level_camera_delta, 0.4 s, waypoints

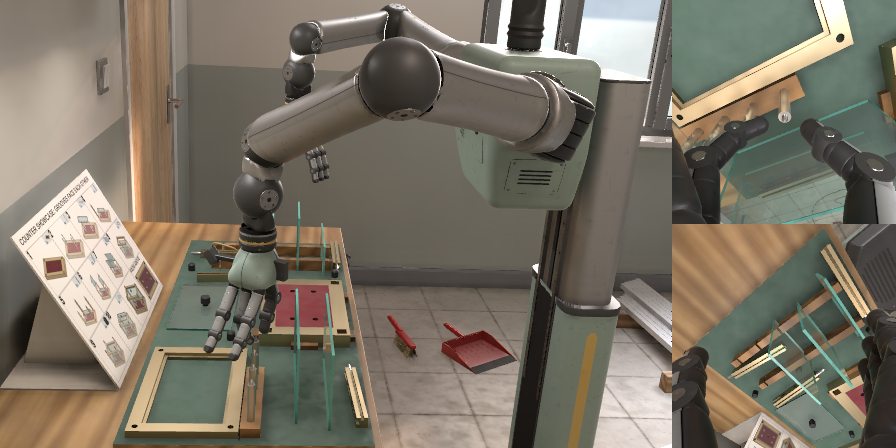R -78 435 1707, 0 100 0, 85 0 -53, 126, tips 0 -75 145, 23 74 147, 0 74 147, -23 74 147. L -102 545 1063, 0 100 1, 45 -1 89, 26, tips 0 23 145, 23 -99 133, 0 -21 147, -23 -99 133. Base. Camera 656, 2 32 95, 100 -5 0

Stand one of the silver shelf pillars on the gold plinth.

R500500500499500500500 L498530500500500500501t500500500i500496496m500500500r500496496 B500500500
